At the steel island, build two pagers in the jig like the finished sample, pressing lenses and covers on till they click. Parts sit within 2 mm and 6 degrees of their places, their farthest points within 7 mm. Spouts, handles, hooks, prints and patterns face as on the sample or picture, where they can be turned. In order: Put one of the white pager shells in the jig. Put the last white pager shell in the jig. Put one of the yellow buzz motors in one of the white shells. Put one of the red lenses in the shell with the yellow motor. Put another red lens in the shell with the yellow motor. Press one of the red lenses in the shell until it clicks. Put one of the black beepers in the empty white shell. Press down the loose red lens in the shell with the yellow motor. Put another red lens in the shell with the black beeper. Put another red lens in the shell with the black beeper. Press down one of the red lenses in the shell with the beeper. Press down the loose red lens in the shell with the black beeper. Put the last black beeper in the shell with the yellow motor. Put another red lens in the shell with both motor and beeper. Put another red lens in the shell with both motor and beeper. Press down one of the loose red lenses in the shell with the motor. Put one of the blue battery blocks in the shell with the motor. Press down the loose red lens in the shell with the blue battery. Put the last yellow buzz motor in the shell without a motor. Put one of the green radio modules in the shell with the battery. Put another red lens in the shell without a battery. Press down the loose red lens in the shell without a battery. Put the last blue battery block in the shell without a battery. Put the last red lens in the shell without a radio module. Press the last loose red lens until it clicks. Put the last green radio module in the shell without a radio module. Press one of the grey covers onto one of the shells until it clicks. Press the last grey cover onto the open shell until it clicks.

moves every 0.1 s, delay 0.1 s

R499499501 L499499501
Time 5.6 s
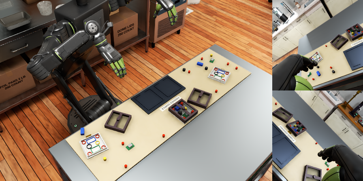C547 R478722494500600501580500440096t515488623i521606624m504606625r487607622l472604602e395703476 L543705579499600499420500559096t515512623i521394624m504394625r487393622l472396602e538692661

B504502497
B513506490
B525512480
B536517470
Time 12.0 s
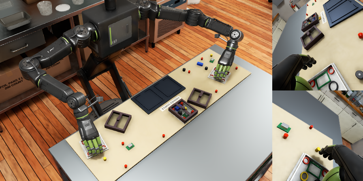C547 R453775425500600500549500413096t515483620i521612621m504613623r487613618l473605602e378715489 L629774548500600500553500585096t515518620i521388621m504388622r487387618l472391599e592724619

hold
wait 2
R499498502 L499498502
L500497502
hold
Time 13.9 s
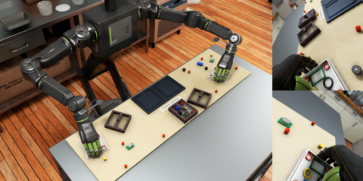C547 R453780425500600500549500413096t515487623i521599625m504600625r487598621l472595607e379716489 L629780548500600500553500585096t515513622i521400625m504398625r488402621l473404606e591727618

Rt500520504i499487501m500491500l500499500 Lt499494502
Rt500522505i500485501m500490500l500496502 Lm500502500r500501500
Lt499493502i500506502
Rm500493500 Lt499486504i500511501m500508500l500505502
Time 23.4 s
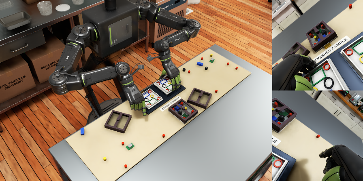C547 R505767472499600501560501420072t515488623i515606624m506544576r490540568l478538564e415721472 L549774521493600501435495576094t515512623i521403625m504402625r487402621l473409608e587730598

R490494484500502500500t500516501i500489502 L503498502501499501500
R483493474500503500500t500514498i500487500 L503499501
R479497467500504500500t500509493i500488491 L501503501
R477500464500505500500t501511486i500488488 L501504501
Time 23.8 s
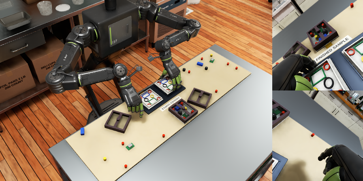C547 R501766465499600501558501418050t515503624i515594625m506543575r490540566l479539560e410720473 L550774521492600501435494575094t515512623i521403625m504402625r487402621l473409608e587730598

R478502464500505499500t501510485i501489484 L504502501
R478504464500504499500t501511489i501490490 L503501501499500498500
R478505463499504500500t500512494i501490494 L500502501499500495500
R478505463499505500500t500510498i501491499 L498502501500500494500
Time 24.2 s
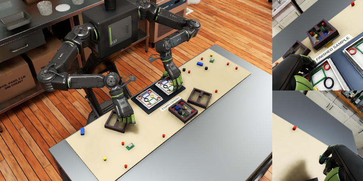C547 R491767448500600501552501414029t517516609i516577609m506543575r490540566l479539560e401719476 L551775521493600501435495575094t515512623i521403625m504402625r487402621l473409608e587731599

R478506464500505500500t500503499 L499501501500500496500
R478507465500504500500i500496500
R478507465499504500500
R479507465499505500500t500502500 L500498502
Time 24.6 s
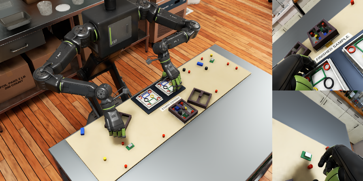C547 R481771431499600501546501411017t517524606i517568608m506543574r490540566l479539560e397719478 L550776521499600501435499576094t515512623i521403625m504403625r487402621l473409608e587731597

R479508464499505500500t500504500i500499500
R479511465500504500500t500502500i500497499m500500499l500500499
R480513466500504500500t500502500i500499500m500501500
R483512472499504500500t501502499i501496498m500500499r500500499
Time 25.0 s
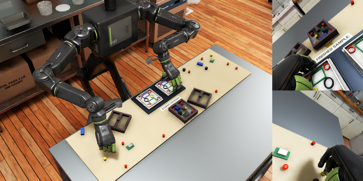C547 R471776415499600501540501408014t517526606i517567608m506543574r490540566l479539560e396720478 L550776521499600501435499576094t515512623i521403625m504402625r487402621l473409608e587731597

R489512483499503500500t501501500i500501500m500500501r500499500
R495509493r500500501
R499503499r500500501
R500499501
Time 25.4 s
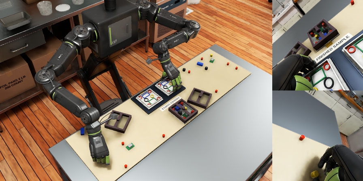C547 R466781406499600501536501407012t518527606i518566607m506543574r490540566l479539559e398722477 L550776521499600501434499576094t515512623i521403625m504402625r487402621l473409608e587731597

hold
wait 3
R501497502 L501500502
hold
Lt500477505i498515501m500506501r501502500
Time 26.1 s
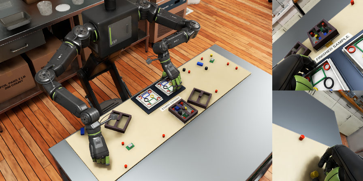C547 R466781406499600500536501407013t518527606i517567608m506543575r490540566l479539559e398722477 L550776521499600501435499576094t516512623i521403625m504402625r487402621l473409608e587731597

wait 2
R500504501 L501500502t500489503i500507501m500503500r500501500
R500508501t500505500i500495500 Lt500501500i501500500m500500499r499500500
R500506502 L501501502t500502499i500498500m500498500r500498500l500498499
R500502501 Lt500503499i500496500m500495500r500496500l500496498
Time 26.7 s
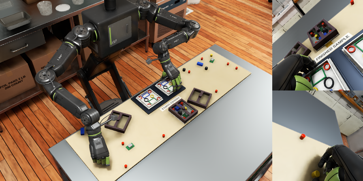C547 R466783406499600501536501407012t518528606i517566608m506543575r490540566l479539559e399723477 L550776521499600501435499576096t516513623i521403625m504402625r488402621l473409608e587731597

Ri501495500 L500499502t499507496i500487497m500487499r500489498l500488494
Rt500501500i501495500 L500497502t499506496m500486498r500489498l500488494
Rt500501500i501495500 L500491501t499500500i500493498m500491499l500490495
Rt500503500i500495500 L502486501m500499500l499494496
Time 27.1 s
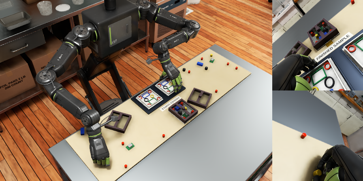C547 R466784406499600500536501407005t518532606i518561608m506543574r490540566l479539559e399723477 L551777522499600501434499575096t516518621i522394624m504394624r488395620l473401605e587731597

Rt500499500i500499500 L512481500t500496502i499501500
Rt500501498i500498498m500500498r500500498l500500499 L525478498
Rt501503498i501497497m500500497r500500497l501500497 L537481497l499496497e508484517
Rt501505498i501496498m500500497e501497499 L544485497499500500500l499496498e507486520
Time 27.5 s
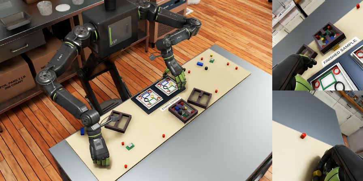C547 R466784406499600500536501407003t517532607i518558609m506543574r490540566l479539559e399723477 L554770521499600501434499576096t515516621i521391623m504390624r488390619l472395602e588727600

Rt500503499m500500497r500500497 L548489496e506491521
Rm500500497r500500497l501500498 L548493496499500499500e504494517
R500499502m500500497l500500498 L540501497l500501500
Rm500500497r500500497l500500498 L530507498l500501500
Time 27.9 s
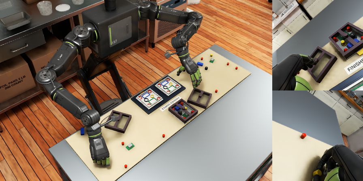C547 R466784406499600500536501407002t518534606i519558608m506543570r490540562l479539556e399722477 L577764519499600500434499576096t515516621i521391622m504390624r488389619l472392600e591723609

L516506499
Rm500500497r500501498l500501498 L505501501
hold
hold
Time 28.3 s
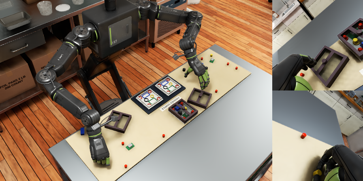C547 R466784406499600500536501407002t518534606i519558608m506543567r490540560l479539554e399722477 L585767518500600500434500576096t515516621i521391622m504390624r488389619l472393600e591723611

Rm500501499r500501499l500501499
L500500501
Lm500502500
Rr499501499 Lt500499501i498501501m499517500r500509502l500501501
